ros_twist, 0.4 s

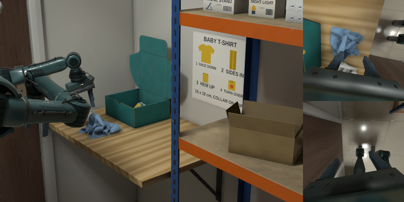R 334 168 112, -3 13 -99, 27 -95 -13, 90. L 593 249 122, 15 -9 -98, -99 5 -15, 60. Base. Camera -292 -1390 754, 57 76 -31, 80 -61 -1

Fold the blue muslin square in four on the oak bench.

right_twist: {linear: {x: 0.000, y: 0.000, z: 0.000}, angular: {x: 0.00, y: 0.00, z: 0.00}}
right_gripper: {position: 0.090}
left_twist: {linear: {x: -0.030, y: 0.023, z: -0.090}, angular: {x: -0.43, y: 0.01, z: 1.40}}
left_gripper: {position: 0.060}
cmd_vel: {linear: {x: 0.000, y: 0.000}, angular: {z: 0.000}}
